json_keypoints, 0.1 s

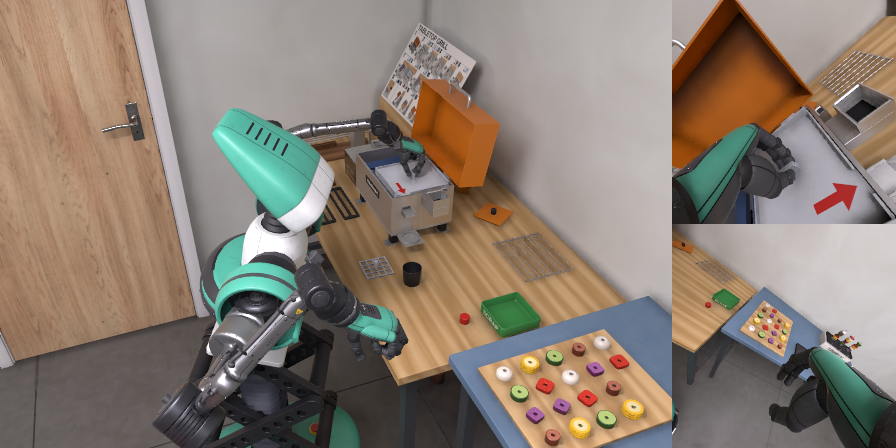R 309 -366 399, 0 0 -100, 94 33 0, 34, tips 15 22 125, 24 71 125, 7 71 125, -10 40 66, -21 39 59. L 366 587 209, 1 8 -100, -91 -42 -4, 3, tips 16 -37 124, 24 -55 126, 7 -55 125, -10 -43 56, -22 -42 51. Base. Camera 361 -1174 1265, -11 81 -58, 99 11 -4
{"right": {"points": [308.9, -365.9, 519.3, 283.6, -374.8, 399.3, 334.2, -356.9, 399.3], "thumb": [15.2, 22.2, 124.6], "index": [23.8, 71.3, 125.0], "middle": [6.6, 70.7, 125.3], "ring": [-9.9, 40.1, 65.8], "little": [-21.4, 38.7, 59.2]}, "left": {"points": [365.2, 577.9, 329.0, 355.5, 582.2, 208.9, 376.2, 591.7, 209.7], "thumb": [16.2, -36.9, 124.1], "index": [24.1, -54.8, 125.6], "middle": [7.2, -54.6, 125.1], "ring": [-10.1, -42.6, 55.9], "little": [-21.8, -41.6, 51.0]}, "base": [0.0, 0.0, 0.000]}

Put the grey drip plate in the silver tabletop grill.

{"right": {"points": [308.7, -366.3, 519.2, 283.5, -375.1, 399.2, 334.1, -357.2, 399.2], "thumb": [15.3, 21.8, 124.6], "middle": [6.5, 71.2, 125.3], "ring": [-9.9, 40.1, 65.7], "little": [-21.2, 38.7, 59.2]}, "left": {"points": [365.3, 577.8, 320.6, 356.9, 582.8, 200.6, 375.0, 591.2, 201.4], "thumb": [17.8, -54.2, 117.9], "index": [21.7, -46.0, 121.7], "middle": [5.9, -46.0, 120.7], "ring": [-10.5, -42.1, 55.7], "little": [-21.4, -41.6, 50.9]}, "base": [0.0, -0.1, 0.000]}
